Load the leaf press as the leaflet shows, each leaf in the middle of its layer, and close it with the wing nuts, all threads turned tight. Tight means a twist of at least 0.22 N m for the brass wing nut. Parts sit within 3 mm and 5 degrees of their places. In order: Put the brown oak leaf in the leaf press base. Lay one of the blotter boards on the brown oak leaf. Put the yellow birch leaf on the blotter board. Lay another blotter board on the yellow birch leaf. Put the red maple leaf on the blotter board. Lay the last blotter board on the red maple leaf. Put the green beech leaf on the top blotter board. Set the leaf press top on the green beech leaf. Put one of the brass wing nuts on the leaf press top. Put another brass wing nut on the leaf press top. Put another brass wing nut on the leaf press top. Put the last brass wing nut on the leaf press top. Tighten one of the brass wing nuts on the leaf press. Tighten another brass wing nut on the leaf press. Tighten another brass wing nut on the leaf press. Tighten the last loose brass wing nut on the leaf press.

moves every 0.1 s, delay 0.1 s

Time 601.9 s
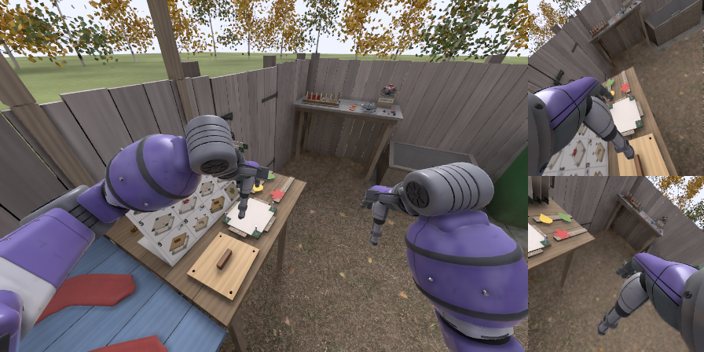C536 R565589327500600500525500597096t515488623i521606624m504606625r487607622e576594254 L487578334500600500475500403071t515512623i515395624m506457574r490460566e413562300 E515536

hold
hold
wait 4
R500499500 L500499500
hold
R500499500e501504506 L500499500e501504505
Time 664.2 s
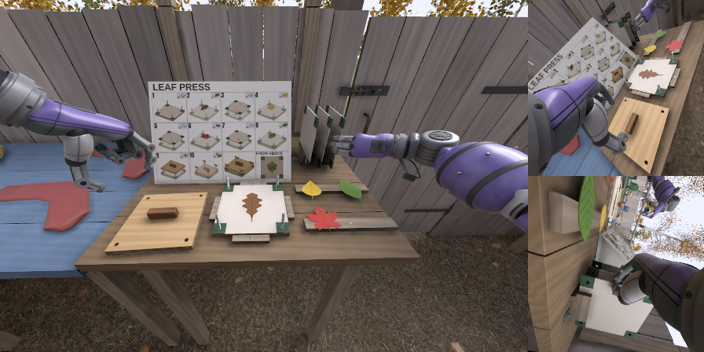C535 R561562380464531588407485467000t519556616i523566625m504568626r487569622e602547275 L438545315500600500444500417042t515492617i515414619m506456574r490460566e378531248 E500535

Rt505522482i498481493m500495499r500493498
R500499499
R500492500
R500485499
R500481497
R500482493
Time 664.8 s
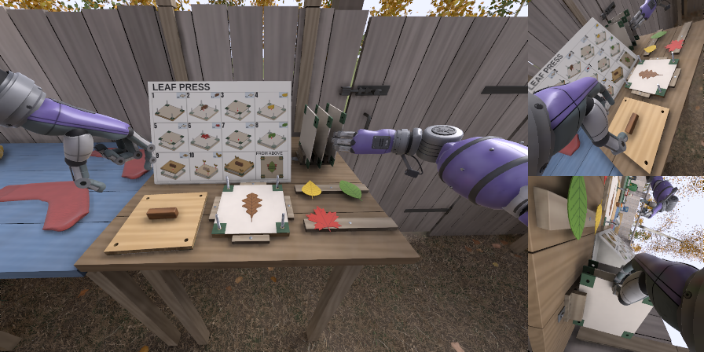C535 R561559380463531588407485466000t519556616i522566625m504567626r487568622e602546275 L438545315500600500444500417042t515492617i515414619m506456574r490460566e378531248 E500535

R500483485
R500485476
R502490464
R502494455
R501496450
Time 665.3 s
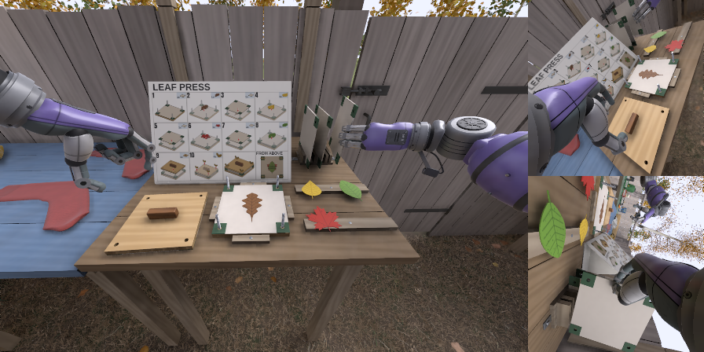C535 R561550367464531588407485467000t520557615i522567625m504566626r487566621e611543265 L438545315500600500444500417042t515492617i515414619m506456574r490460566e378531248 E500535

R501495446
R500495446
R500496448501498499500
R497497460504496497500
R493497472506493494500
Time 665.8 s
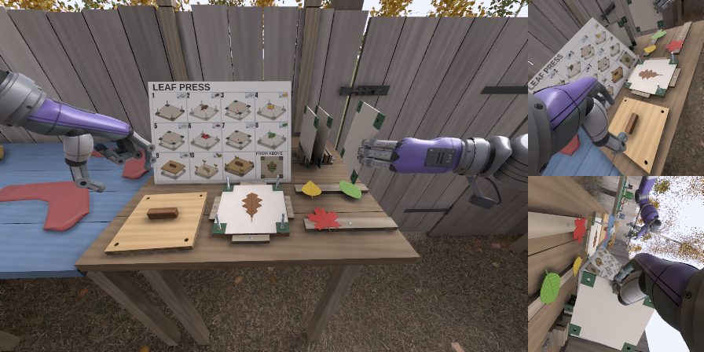C535 R561548341464531588407486467000t520558615i522567625m504566626r487566621e624538239 L438545315500600500444500417042t515492617i515414619m506456574r490460566e378531248 E500535

R490498485509491492500
R488498492511489490500
R488498495511488489500
R488498496511489489500
R488498496512489489500
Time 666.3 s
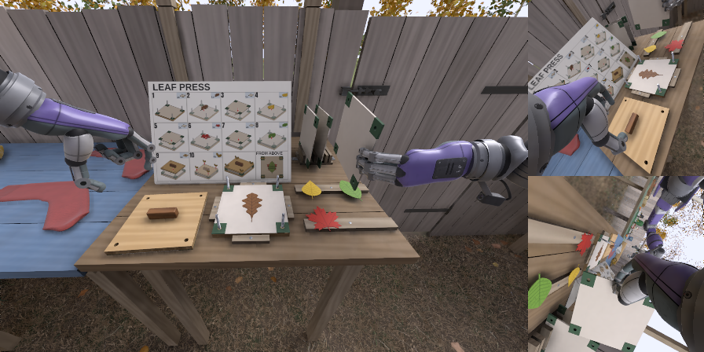C535 R555547332453522585414510450000t520558615i522567625m504566626r487566621e624536236 L438545315500600500444500417042t515492617i515414619m506456574r490460566e378531248 E500535

R487498495512489489500
R487498495511489488500
R487498495511489488500
R488497495511489489500
R488497495511489490500e497498510
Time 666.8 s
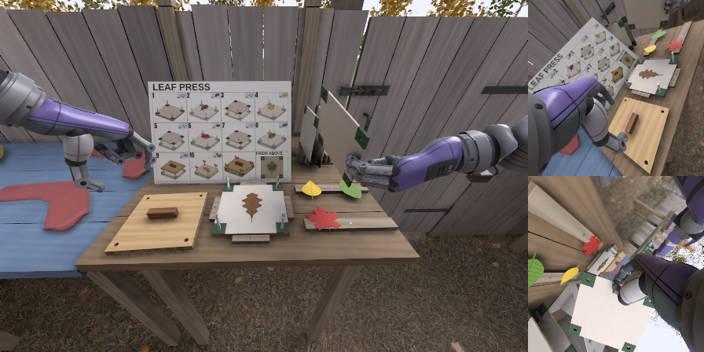C535 R548545329440516578431539439000t520558615i522567625m504566626r487566621e623537241 L438545315500600500444500417042t515492617i515414619m506456574r490460566e378531248 E500535

R488497496511489490500
R487498495512489489500
R487498495511489489500
R487497496511489489500
R487498497512489489500
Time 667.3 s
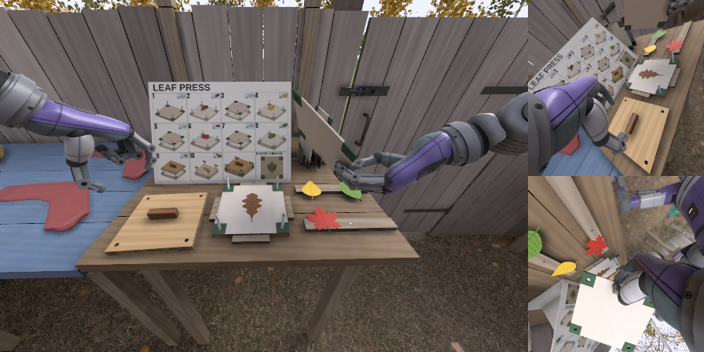C535 R541544326427514567454563438000t520558615i522567625m504566626r487566621e621537247 L438545315500600500444500417042t515492617i515414619m506456574r490460566e378532248 E500535

R486499498512489489500
R485502500511490489500
R483504502511490489500
R482507504511489489500
R481509507511489489500
